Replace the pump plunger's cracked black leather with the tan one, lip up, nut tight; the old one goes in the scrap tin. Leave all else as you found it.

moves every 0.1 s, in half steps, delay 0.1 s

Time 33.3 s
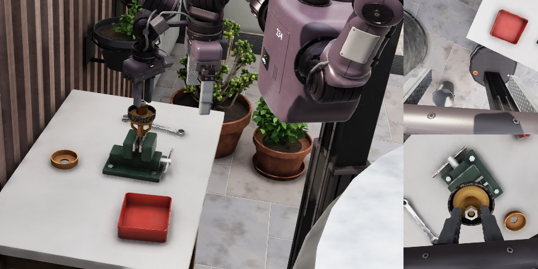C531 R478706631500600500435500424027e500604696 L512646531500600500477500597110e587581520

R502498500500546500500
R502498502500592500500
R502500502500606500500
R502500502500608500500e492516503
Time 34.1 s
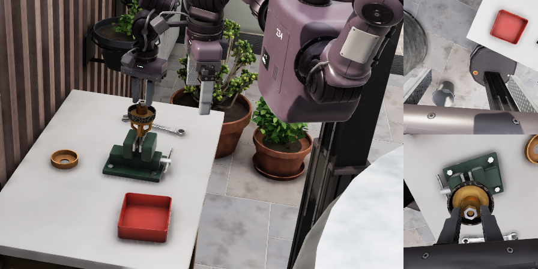C531 R478706631500600500409500541027e497610698 L512646531500600500477500597110e587581519

R502498502500608500500
R502500502500608502500
R502500502500608500500e496508498
R502498500500608500500e501492492
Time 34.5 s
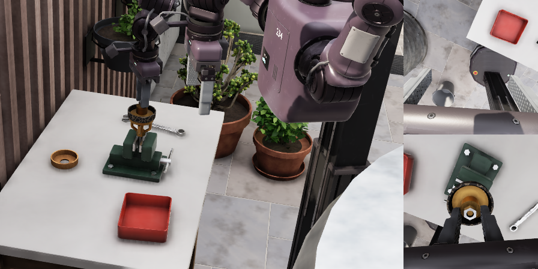C531 R478706632500600500479500598027e496614700 L512646531500600500477500597110e587580519

R502498500500608500500e501494494
R504498500500608500500
R502500502500610500500e500496496
R502500502500608500500
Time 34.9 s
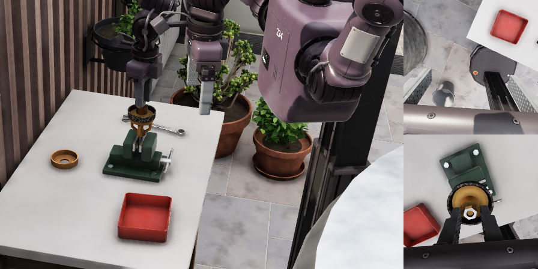C531 R478706631500600500550500587027e496614700 L512646531500600500477500597110e587580519

R502498500500608500500e496508498
R502498500500608500500e498500496
R502498500500608500500e501492494
R502500502500608500500
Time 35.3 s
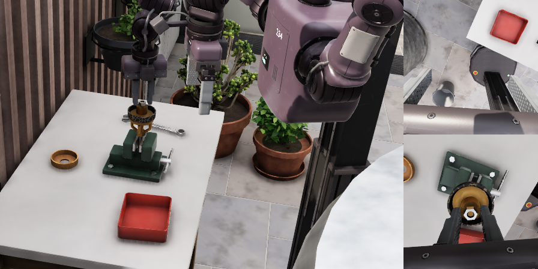C531 R478706631500600500599500511027e496613699 L512646531500600500477500597110e587580519

R502500502500608500500e496508498
R502498502500608500500e501494494
R502498500500608500500
R502500500500604500473e496508500
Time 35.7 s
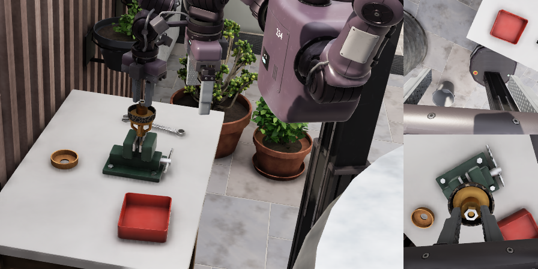C531 R478706631500600500575500434027e496613699 L512646531500600500477500597110e587580519

R502500502500588500500
R502498502500566500500
R502498502500536500500
hold
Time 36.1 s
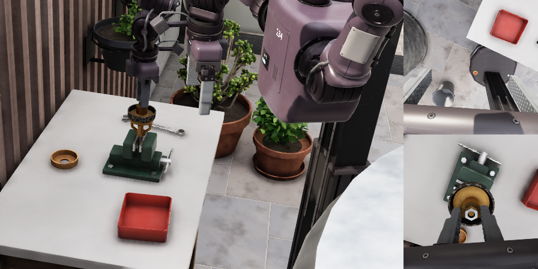C531 R478706631500600500534500406021e495615700 L512646531500600500477500597110e587581520

R502498502
hold
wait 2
R502498502500454500500
R502498502500408500500e503484492
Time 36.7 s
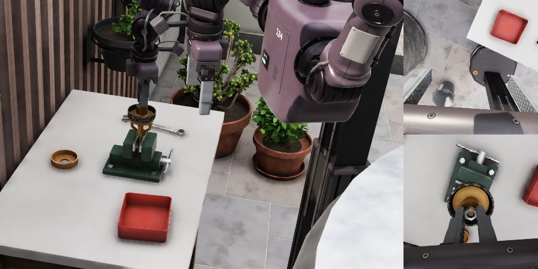C531 R478706631500600500538500407016e495615700 L512646531500600500477500597110e587581520

R502498502500394500500
R502498502500394500500e505482492
R502498502500394500500
R502498502500392500500
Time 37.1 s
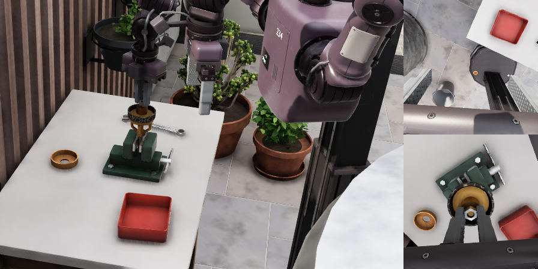C531 R478706631500600500593500464016e496611699 L512646531500600500477500597110e587580519

R502498502500392500500e505482490
R502498502500394500500
R504498502500394500500e507482491
R504498502500392500500
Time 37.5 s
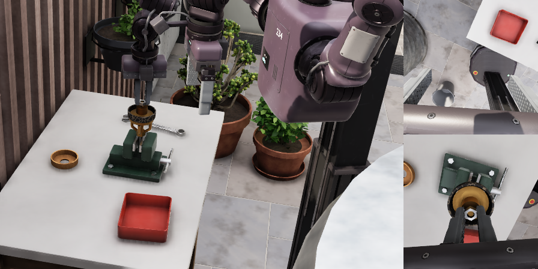C531 R478706631500600500594500534016e497608698 L512646531500600500477500597110e587580519

R504498502500392500500e507482489
R504498502500394500500
R504498502500394500500e498500498
R504498502500394500500
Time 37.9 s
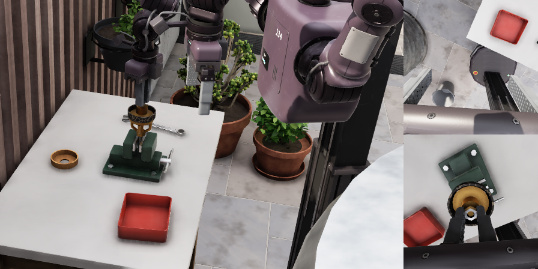C531 R478706631500600500529500596016e499604696 L512646531500600500477500597110e587581519

R504498502500392500500e496504498
R504498502500392500500
R504498502500394498500
R504498502500394500500e498502496
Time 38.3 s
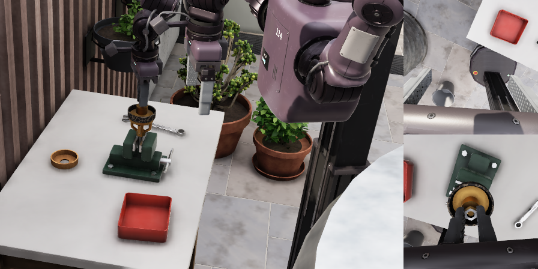C531 R478706631500600500458500591016e499604696 L512646531500600500477500597110e587580519

R504498502500392500500e496508502
R504498502500392500500
R504498502500394500500e496504498
R504498502502394500500
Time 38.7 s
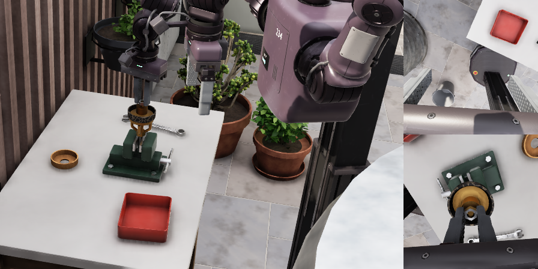C531 R478706631500600500405500531016e499604696 L512646531500600500477500597110e587580519

R504498502500394500500e499500494
R502498502500396500500e496508500
R502498502500414500500
R502498502500438500500
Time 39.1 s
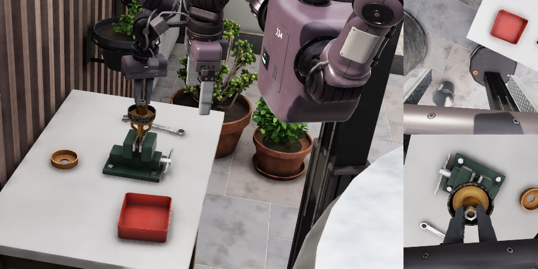C531 R478706631500600500416500445016e499604696 L512646531500600500477500597110e587581519

R502500502500466500500
hold
hold
hold
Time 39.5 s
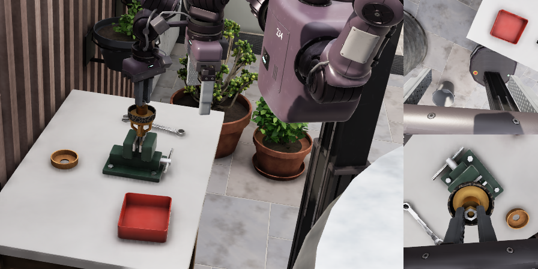C531 R478706631500600500430500429016e499604696 L512646531500600500477500597110e587580519

R502494502
R502488502
R502482502
R500476504
R488476517500508500500
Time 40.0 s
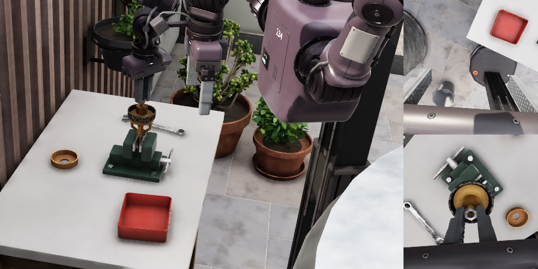C531 R478703631500600500430500429016e500603697 L512646531500600500477500597110e587580519

R473484531500516500500
R459506546500520500500
R452530555500524500500e489540529
R450550559500526500500e483552526
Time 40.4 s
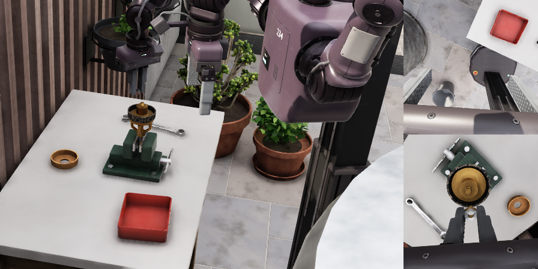C531 R472701637500600500423500436016e502603701 L512646531500600500477500597110e587580519

R450562557500528500500e483556524
R455570549502528502500e482560520
R461576546502528502500e480564514
R468582539500528502500e483564510
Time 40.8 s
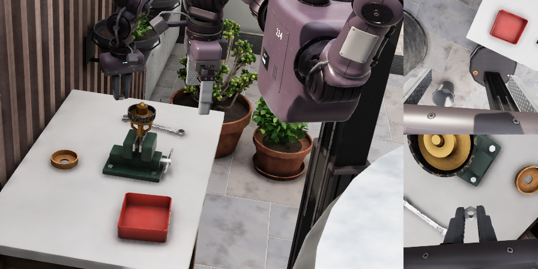C531 R461715650501600500411501454016e498616707 L512646531500600500477500597110e587581519

R472586533500528502500e484560502
R475588528500528502500e484564498
R482588522500528500500e485564494
R488582515500526500500e485550486
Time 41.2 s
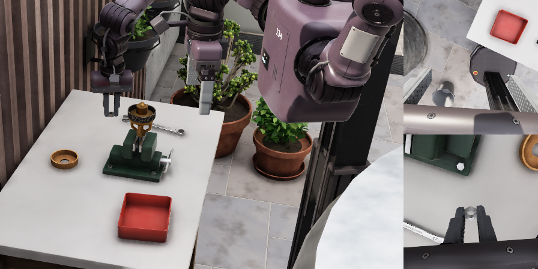C531 R453737658500600500403500477016e494634708 L512646531500600500477500597110e587580519

R493572507500522502500
R498560504500518502500
R502548502500514502500
R502534500
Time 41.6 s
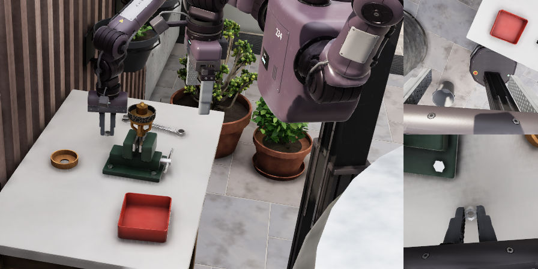C531 R451751660500600500400500492016e492640706 L512646531500600500477500597110e587581519

R500520500500502500516
R502510500
hold
hold
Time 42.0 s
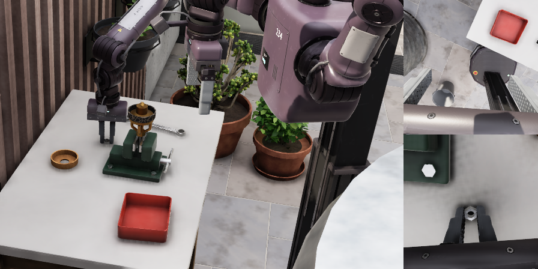C531 R451757660500600501400500495016e492643704 L512646531500600500477500597110e587581519

hold
hold
hold
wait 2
L502500496
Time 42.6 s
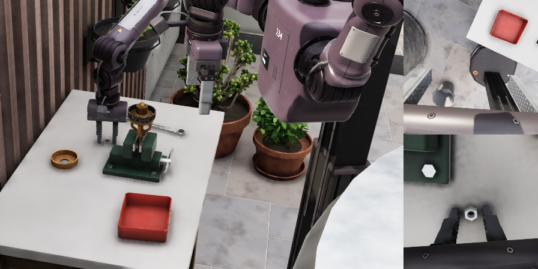C531 R451757660500600501400500495032e492643704 L512646531500600500477500597110e587581519

L503504490502500502500
L502508482502502504500
L503510474501502506500e511506493
L503514468501502506500e517506492
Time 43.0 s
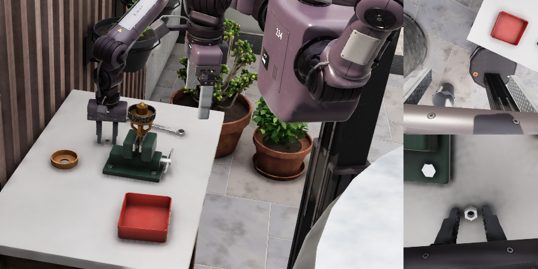C531 R451757660500600501400500495032e492643704 L512647528498600501478499598110e588582518

L504518466503504508500e518512486
L502524462505506511500e522518480
L502530458505506511500e522522478
L502536458505506513500e525526476
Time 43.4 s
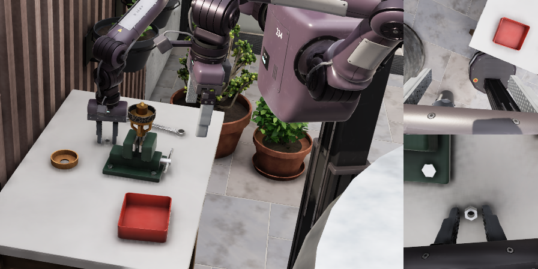C531 R451757660500600501400500495032e492643704 L512652520492600504482494598110e594585515

L502542462507508513500e527530475
L502548466508510515500e527534473
L499556472508510517500e529540471
L494562479510512521500e527546469
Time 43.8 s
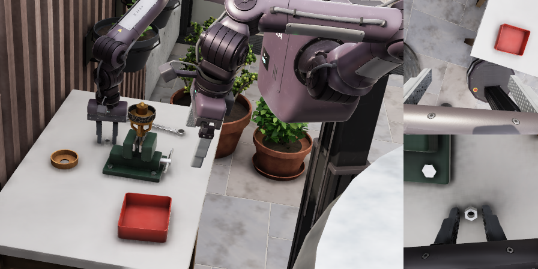C531 R451757660500600501400500495032e492643704 L511662512482598511489487599110e601592509

L485566490514516524500e524554466
L476570503515520528500e516562463
L466574519515522532500e510572461
L458572536515524534500
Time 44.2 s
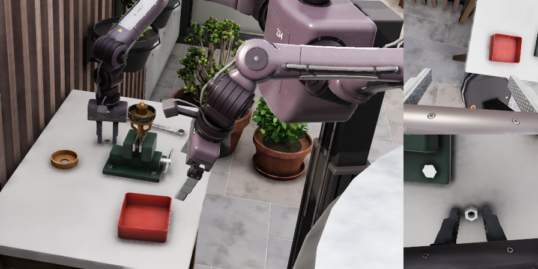C531 R451757660500600501400500495032e492643704 L507678511466591525507475597110e607604501

R502500502 L452570551514524538500
L449566567514524540500e492586465
L447558583514522540500e479590468
L448550595514520540500e473588473
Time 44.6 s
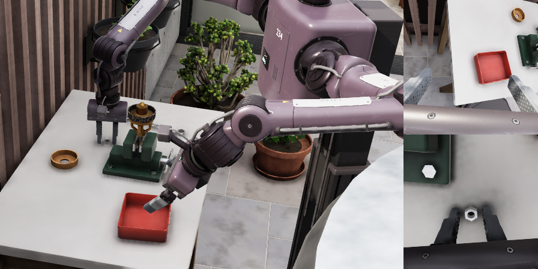C531 R451757660500600501400500495032e492643704 L495694523449574543532470590110e607622493

L451540605514518540500e466586478
L454530616514516538500e456584483
L461522621512512535500e453580489
L469514623511510533500e448574493
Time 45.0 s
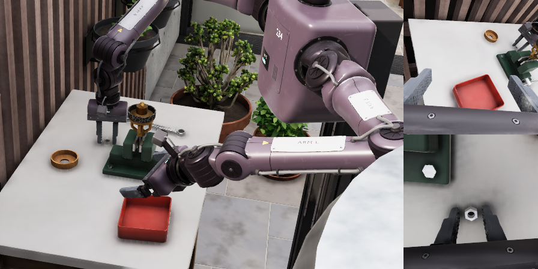C531 R451757660500600501400500495032e492643704 L483703550436549559554474580110e597644488

L479506624509510531500e444566498
L485500623507510529500e438556501
L496502616507508525500e437554507
L505498609506506523500e439546510
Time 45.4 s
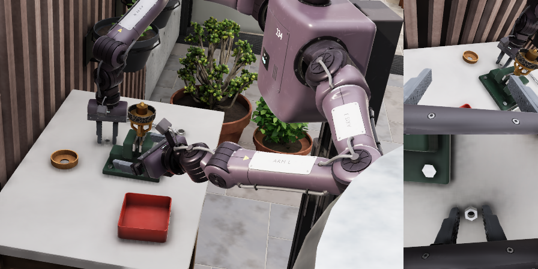C531 R451757660500600501400500495032e492643704 L479704577432530566565482574110e584657489

L513496602504504519500e440538512
L516496594503504514500e438530514
L521498585501506512500e440524516
L524498575499506512500e446520516
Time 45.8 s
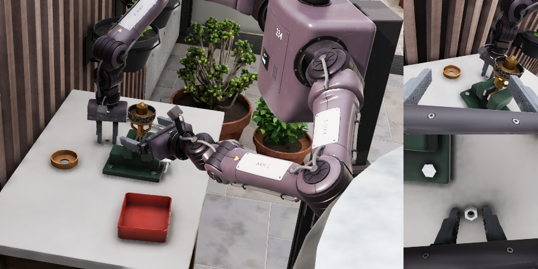C531 R451757660500600501400500495032e492643705 L481703596431521569569488572110e574663491

L526500563497504510500e450514517
L526502555497504508500e454512517
L525504547497504508500e458510516
L524504539497502506500e464508514
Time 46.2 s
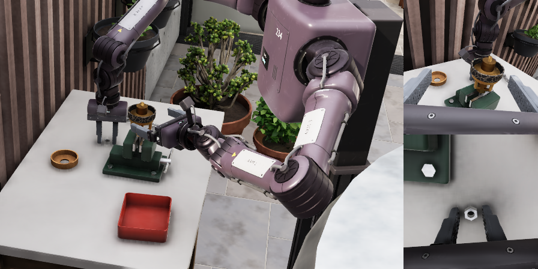C531 R451757660500600501400500495032e492643705 L487704611432517571572496569110e561667495

L521504530496502504500e470504513
L518502524496502504500e475502511
L514502516498502504500e481500508
L509502509e487500505
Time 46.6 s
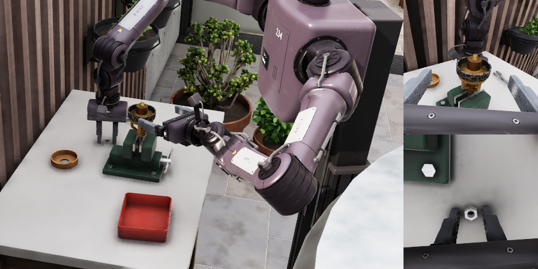C531 R451757660500600500400500495032e492643705 L490705616433517572573499569110e557668497

L506500505
hold
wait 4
L504500498
hold
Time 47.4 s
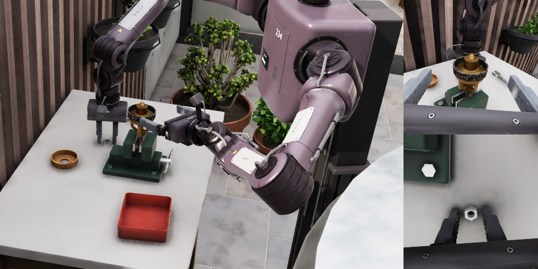C531 R451757660500600500400500495032e492643705 L491705617433517572573500568110e555668498

hold
L502498500
hold
R502486500500502500514 L497504506500500500490
R502462498500510500500 L484518520
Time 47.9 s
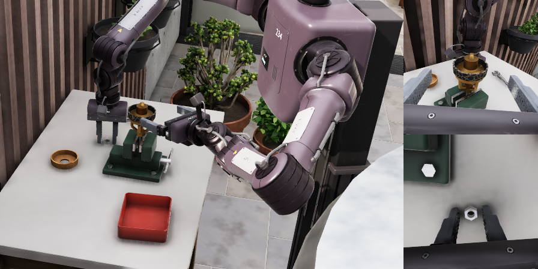C531 R451757660500600501400500495032e492643705 L491705617433517572573500568110e556668498

R504438496500516500500 L472528533
R507422495500518500500 L461532544
R511414493500522500500 L459526548
R516408486500524500500 L461516544e455516544
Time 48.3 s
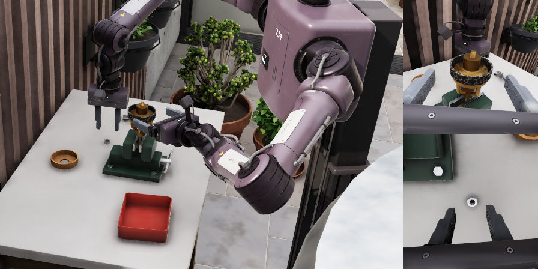C531 R452740659500600500401500510046e495636710 L482712627433517572573499568100e546675507

R520406480500524500500 L468508535e462508536
R525408474500524500500e508462503 L477504524
R531412469500526500500e507454495 L488504515498500500466
R536414460500526500500e504444482 L495500506
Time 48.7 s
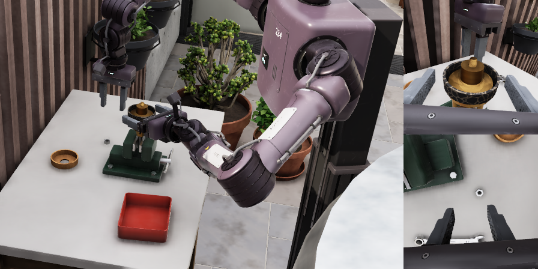C531 R457719654499600500404500529046e497627712 L476714633433518572573500568087e540677513

R543420454500524498500e504442478 L500498500
R550428449500524498500e505440472
R554440445500524500500e504444466
R559454440500524500500e500456462
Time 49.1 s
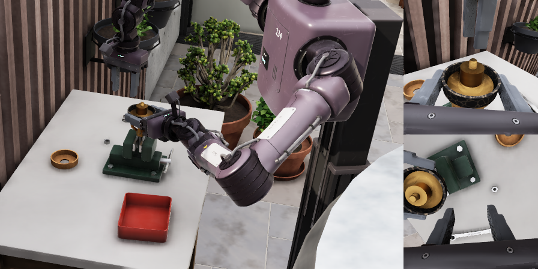C531 R466705644500600500410500545046e499617708 L476714633433518572573500568075e539677513

R557476440500524498500e496464457
R548504449500522498500e490480459
R534526465500516500500
R518536484
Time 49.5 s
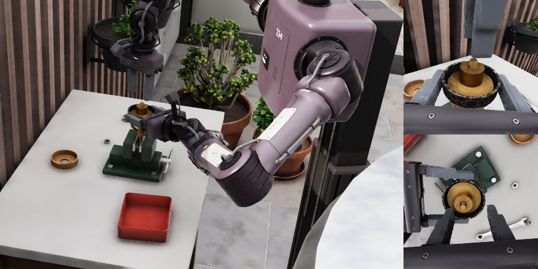C531 R477702632500600500419500559046e499609700 L476714633433518572573500568075e539677513

R506536497
R502530502
R502518502500500500460
R502508500500500500460
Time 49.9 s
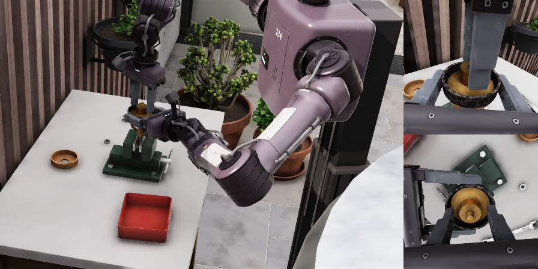C531 R478710632500600500420500560046e496612698 L476714633433518572573500568075e539677513

R502502498500500500460
hold
R502498500500500500460
R502498500500500500470
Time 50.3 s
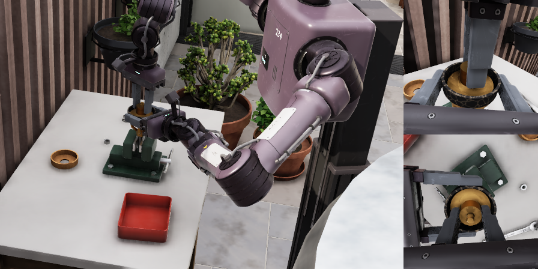C531 R478711631500600500420500560030e495613698 L476714633433518572573500568075e539677513

hold
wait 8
R504492498
R504484498
R502472500
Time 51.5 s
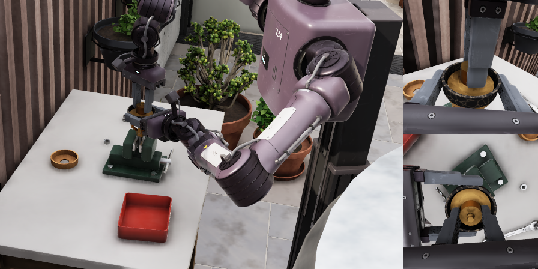C531 R478710631501600500420500560030e495613698 L476714633433518572573500568075e539677513

R502460500 L504500500500500500523
R502446498
R502438500
R503440514e525466513
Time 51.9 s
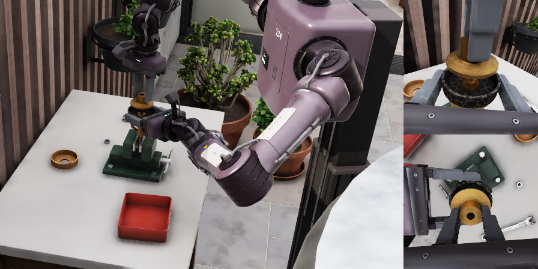C531 R478700631500600500420500560030e498609699 L476714633433518572573500568076e539677513

R501452532e534460522
R498482558e532484540
R496516578e526514555 L502500500
R493546582e516536558
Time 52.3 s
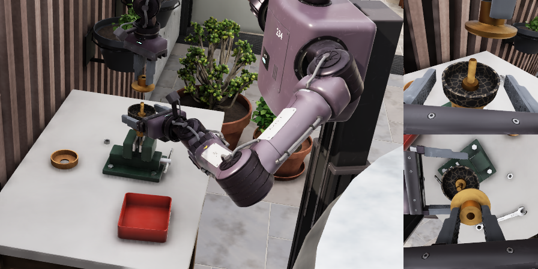C531 R477695643500600500420500560030e506605709 L476714633433518572573500568098e539677513

R494558572e507546551
R500538542 Le520522500
R503510512 Le540546498
R504496496 Le548552501
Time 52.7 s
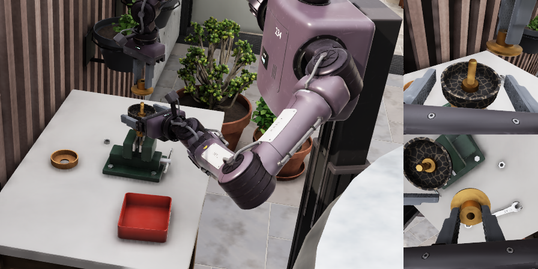C531 R476704654501600500420501561030e507611716 L476714634433518572573500568098e541679513

Le548550507
Le547548511
L502498502e547546515
Le548544519
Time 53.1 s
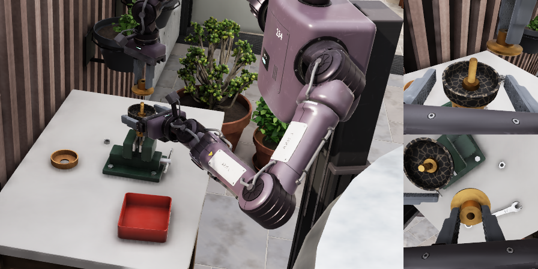C531 R476703653500600500420500560030e507611716 L476714633433518572573500568098e552690514

Le550544523
Le549542527
Le547540531
Le547540535
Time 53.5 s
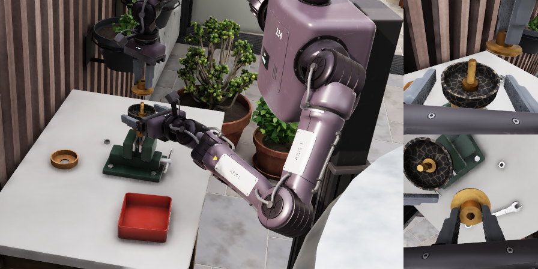C531 R476703653500600500420500561030e507611716 L476714633433518572573500568098e564700519

Le548538541
Le548536545
Le547534551
Le546530557
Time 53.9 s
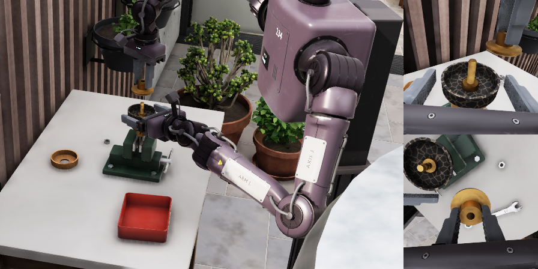C531 R476703653501600500420500560030e507611716 L476714633433518572573500568098e575708528

L502498500e544526561
Le541524567
Le541522573
R501508506 L509496493e538514560
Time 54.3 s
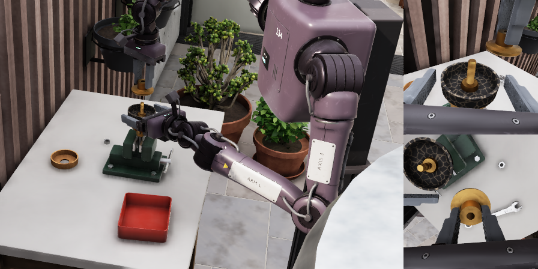C531 R476703653501600500420500560030e507611716 L476714633433518572573500568098e585714541

R499542526 L527492473e541500516
R498576542 L543488452
R499590544e497560530 L553488439499494494500
R500594536500500502500e495574528 L554486429496488485500
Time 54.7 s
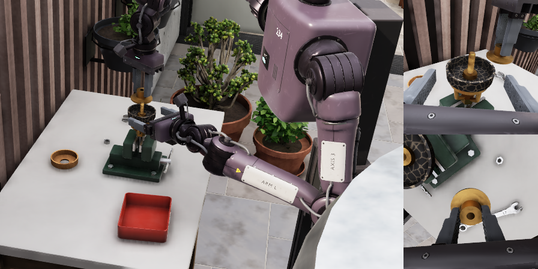C531 R475716660501600500420500560030e507616719 L482712626432519571572500569098e595715546

R501594528e492576517 L547484418494484477500
R502592522e493574511 L534482409493478475500
R501586514e492564503 L520482404493474475500
R501576508e489548493 L510484403493472475500
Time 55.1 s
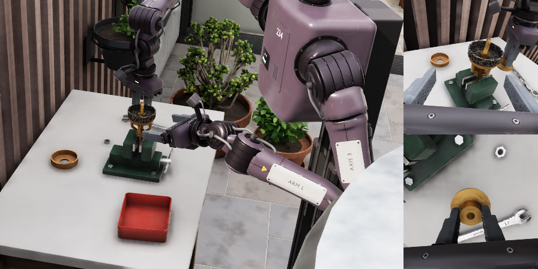C531 R475737666500600500420500561030e506633724 L491709608427534560561492579098e608709536

R502560504e489534489 L501482400492472477500
R502546500e495528491 L492482401492470479500
R502530498e494524495 L488482406494470481500
R502518500500500500516e496516496 L487482418494474485500e453492465
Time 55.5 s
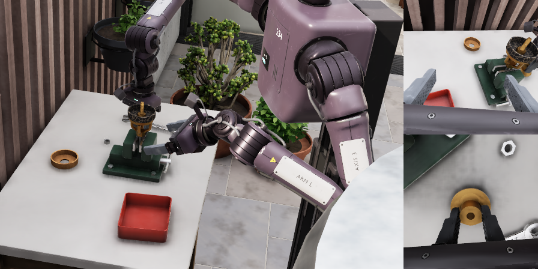C531 R475751667500600500420500560030e504643723 L490705584423551539538488592098e606704525

R502508500 L487486432495478489500e453498469
R502502498 L489490449497482494500
R502498498 L495494471498490496500
hold
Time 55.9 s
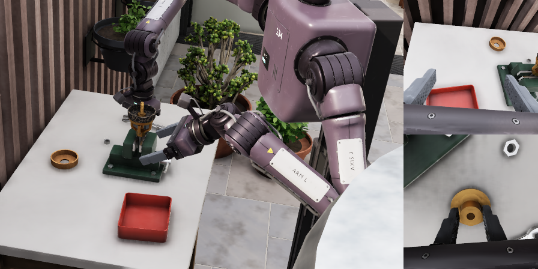C531 R475753667500600500420500560046e504644722 L488703573422557527526489596098e599703520

hold
hold
hold
hold
R502470498498502502500 L498494480498492498500
